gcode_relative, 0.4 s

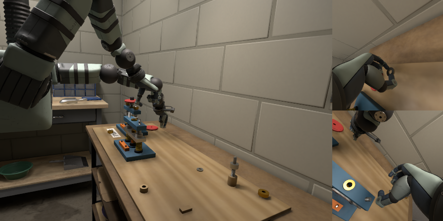R 464 -59 211, 0 -2 -100, 100 -4 0, 30, tips 13 9 92, 13 67 92, 5 36 62, -8 34 56. L 663 174 44, 0 1 -100, -71 -71 -1, 10, tips 15 -23 91, 15 -53 92, 5 -38 54, -8 -35 48. Base. Camera 146 -787 353, 47 86 -19, 88 -47 6

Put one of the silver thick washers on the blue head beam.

T1 G91 G1 X35.9 Y-56.5 Z-21.3 A0.2 B0.1 C-1.5 S23.1
T1 M100 (thumb) -0.1 1.8 -0.4
T1 M100 (index) -0.2 -1.2 0.3
T1 M100 (middle) 0.0 0.1 -1.6
T2 G91 G1 X-50.6 Y-24.4 Z48.0 A0.0 B-0.2 C-4.9 S0.0
